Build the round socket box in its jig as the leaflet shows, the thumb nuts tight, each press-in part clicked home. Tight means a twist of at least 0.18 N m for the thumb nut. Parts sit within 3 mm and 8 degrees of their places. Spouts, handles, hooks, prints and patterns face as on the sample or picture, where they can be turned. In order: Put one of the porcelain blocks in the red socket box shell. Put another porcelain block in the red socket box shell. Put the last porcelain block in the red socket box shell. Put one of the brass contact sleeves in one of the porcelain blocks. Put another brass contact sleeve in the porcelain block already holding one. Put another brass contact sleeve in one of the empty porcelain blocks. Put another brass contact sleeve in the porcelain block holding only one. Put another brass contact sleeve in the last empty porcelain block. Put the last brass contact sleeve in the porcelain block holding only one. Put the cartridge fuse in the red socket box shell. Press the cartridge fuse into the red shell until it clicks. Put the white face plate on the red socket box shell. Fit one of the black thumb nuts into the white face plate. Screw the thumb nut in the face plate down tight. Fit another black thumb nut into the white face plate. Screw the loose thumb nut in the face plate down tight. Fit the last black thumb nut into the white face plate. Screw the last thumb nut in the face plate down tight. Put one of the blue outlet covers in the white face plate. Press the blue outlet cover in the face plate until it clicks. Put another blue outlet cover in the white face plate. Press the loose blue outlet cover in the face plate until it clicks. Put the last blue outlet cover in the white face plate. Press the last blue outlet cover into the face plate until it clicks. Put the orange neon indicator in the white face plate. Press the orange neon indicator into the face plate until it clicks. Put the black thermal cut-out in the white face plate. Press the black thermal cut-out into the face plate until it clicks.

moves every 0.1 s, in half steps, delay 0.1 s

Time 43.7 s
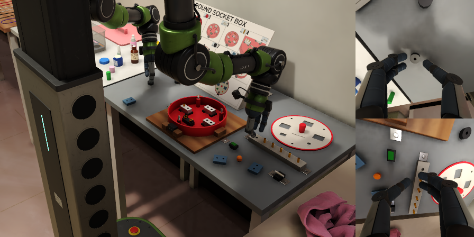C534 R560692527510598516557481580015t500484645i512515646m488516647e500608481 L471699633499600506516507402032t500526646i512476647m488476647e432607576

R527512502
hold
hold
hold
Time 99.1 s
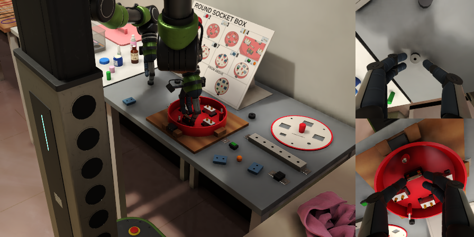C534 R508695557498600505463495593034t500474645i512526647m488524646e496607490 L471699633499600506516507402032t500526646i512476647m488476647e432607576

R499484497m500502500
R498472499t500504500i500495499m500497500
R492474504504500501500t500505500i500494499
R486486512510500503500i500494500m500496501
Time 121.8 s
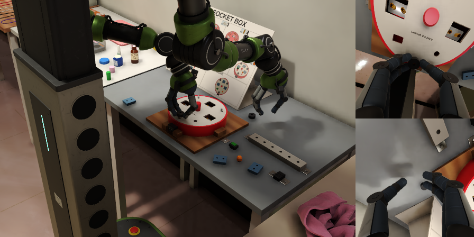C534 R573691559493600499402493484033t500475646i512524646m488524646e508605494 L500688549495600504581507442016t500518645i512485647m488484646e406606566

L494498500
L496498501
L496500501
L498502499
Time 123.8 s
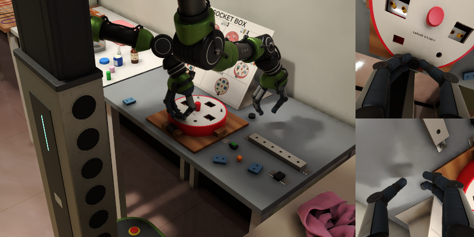C534 R573692559493600499402493484033t500475646i512524646m488524646e508605494 L499690550498600503582503442016t500517645i512485647m488483646e404605566

L498500499500500500500
hold
hold
hold
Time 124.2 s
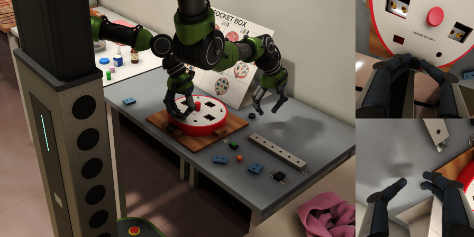C534 R573691559493600499402493484033t500475646i512524646m488524646e508605494 L499690550499600503581503442016t500517645i512485647m488484646e404605566

L499500497
L499500497500502500500t500490497i500508497m500508498
L499498497497508497500t500487495i500511496m500511496
L496498499494524498500m500512496
L496498499496560499500t500487495i500512495
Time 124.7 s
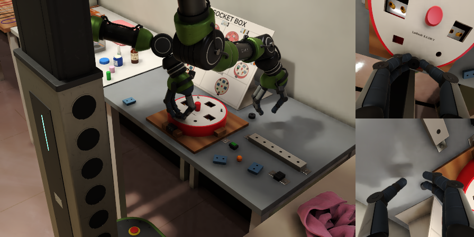C534 R573691559493600499402493484033t500475646i512524646m488524646e508605494 L499690550499600502580502440015t500517645i512485647m488484646e404605566

L499498497499596502500
L499498497501620503500
L499498497501628503500
L499498497502630501500
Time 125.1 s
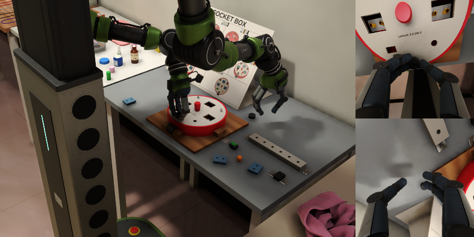C534 R573691559493600499402493484033t500475646i512524646m488524646e508605494 L498690550499600503532503405015t500517645i512486646m488484646e409606563

L499498497502628501500
L498498499502628501500
L498498499502628501500
L497498501503628499500
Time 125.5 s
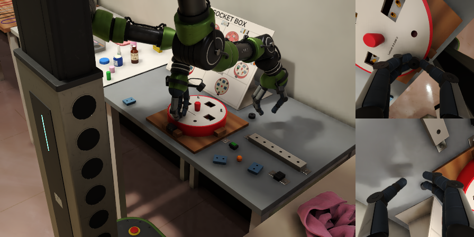C534 R573691559493600499402493484033t500475646i512524646m488524646e508605494 L498690550502600503454504411015t500517645i512486646m488484646e421608564

L498498499503620499500t500490496i500508497m500508497
L498498499503588499500t500497499i500502499m500502499
L498498499502542501500t500501500i500499500m500499500
L498498499500474500500t500502500i500498500m500498500
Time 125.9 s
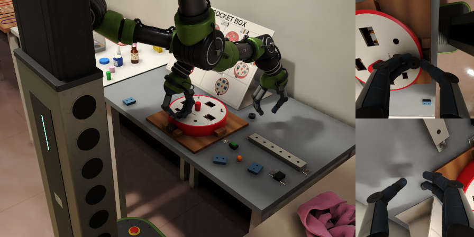C534 R573691559493600499402493484033t500475646i512524646m488524646e508605494 L498690550505600502409505458017t500518645i512485647m488483647e429608563

L501500498499418502500t500503500i500497500m500497500
L501500498499384502500t500504500i500495500m500496500
L501500498497372501500t500506500i500493500m500496500
L498498499496370501500t500504500i500495500
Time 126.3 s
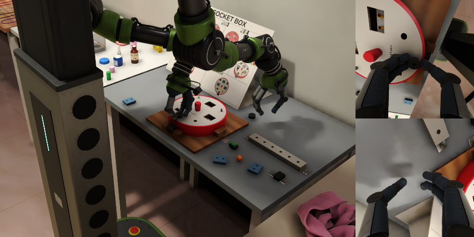C534 R573691559493600499402493484033t500475646i512524646m488524646e508605494 L498690550502600504440505420024t500522645i512481647m488480647e426608564

L498498499496372499500t500501500
L498498499496372499500m500499500
L498500499496372499500
L498500499497372497500
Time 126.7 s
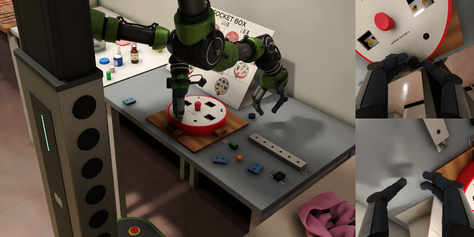C534 R573691559493600499402493484033t500475646i512524646m488524646e508605494 L498690550499600503516503401030t500524645i512477647m488477647e415607563

L500498500497380497500t500496501i500506500m500505500
L500498500497414495500
L501498498499460496500t500496500m500505500
L499500497503528499500t500494500i500506500m500505500
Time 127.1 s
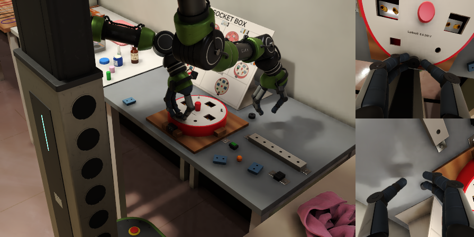C534 R573691559493600499402493484033t500475646i512524646m488524646e508605494 L498690550500600500573500432022t500521646i512481647m488481647e405606564

L499500497504582501500t500494500i500501500m500505500
L499500497504616501500t500499500m500506500
L499500497501628503500t500496498i500505498m500503499
L499500497501630503500t500490496i500510497m500507497
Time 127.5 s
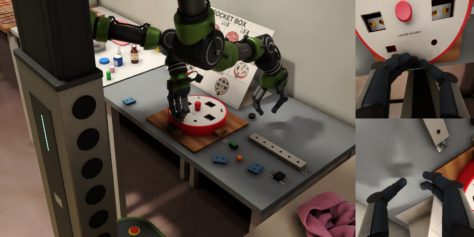C534 R573691559493600499402493484033t500475646i512524646m488524646e508605494 L498690550500600503533502406018t500519646i512482647m488484648e409606563

L499498497502630501500t500485493i500514495m500511495
L496498499502630501500
L496498499502630501500t500485494m500512496
L498498499504630501500
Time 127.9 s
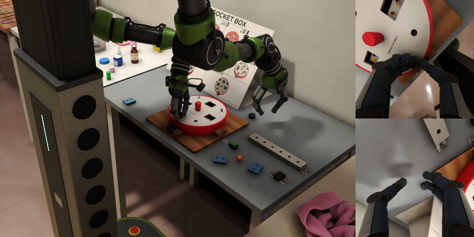C534 R573691559493600499402493484033t500475646i512524646m488524646e508605494 L498690550503600503455504411015t500517645i512484647m488485646e421608564

L498498499502622501500t500490496i500509497m500508497
L498496499502588501500t500497499i500503499m500502499
L499498497500542500500t500501500i500499500m500499500
L499498497500474500500t500502500i500498500m500498500
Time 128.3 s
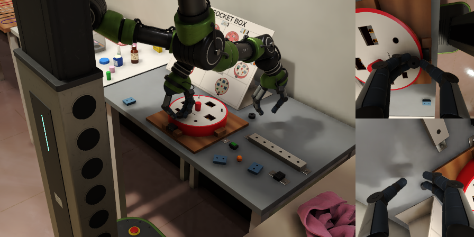C534 R573691559493600499402493484033t500475646i512524646m488524646e508605494 L498690550505600502410505457017t500518645i512483647m488483647e429608563

L499498497499418502500t500503500i500497500m500497500
L501498498499384502500t500504500i500495500m500495500
L501498498497374503500t500506500i500495500m500495500
L499500497496372501500t500503500
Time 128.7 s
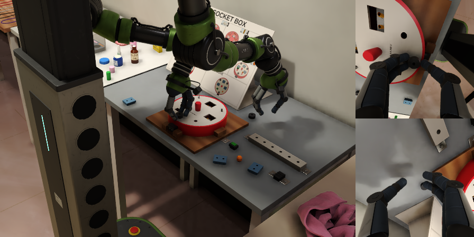C534 R573691559493600499402493484033t500475646i512524646m488524646e508605494 L498690550503600504440505420025t500522645i512479647m488479647e426608564

L498500499496372501500
L498500499496372499500
L498498499496372499500
L498498499497372497500
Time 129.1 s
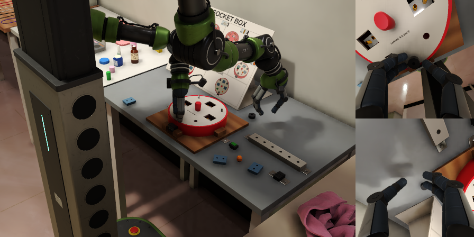C534 R573691559493600499402493484033t500475646i512524646m488524646e508605494 L498690550499600502517502401030t500524645i512477647m488477647e415607563

L498498499497382497500t500496500i500506499m500506499
L500498500499414496500
L500500500499460496500t500496501i500506500m500506500
L498500499503526499500t500496500i500505500m500505500
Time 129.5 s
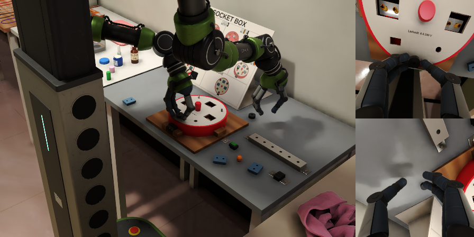C534 R573691559493600499402493484033t500475646i512524646m488524646e508605494 L498690550500600500573500432022t500521645i512481646m488481646e405606564

L498500499504584501500t500496500i500505500m500505500
L499500497504616501500t500499500i500501500m500505500
L499500496501628503500i500501500m500501500
L497500497501630503500t500493498i500506498m500504498
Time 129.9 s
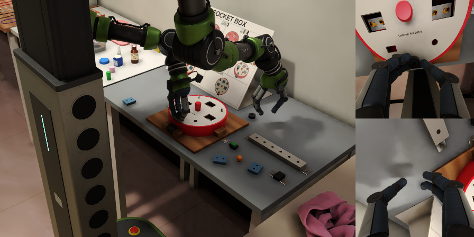C534 R573691559493600499402493484033t500475646i512524646m488524646e508605494 L498690550500600502533502406019t500520646i512483647m488485647e409606563

L497498497502630501500t500488495i500511496m500509496
L496498499502630501500t500485494i500514495m500512495
L496498499504628501500
L498498499504628501500
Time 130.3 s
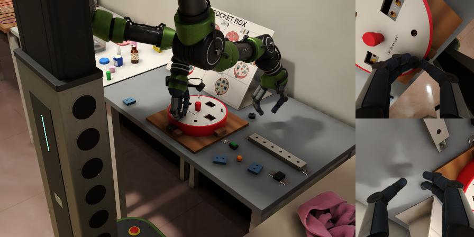C534 R573691559493600499402493484033t500475646i512524646m488524646e508605494 L498690550503600503454504411016t500517645i512484647m488485646e421608564

L496498499502620501500t500490496i500509497m500508497
L496498499502588501500t500497499i500503499m500502499
L496498499502552501500t500501500i500499500m500499500
Lt500502500i500498500m500498500
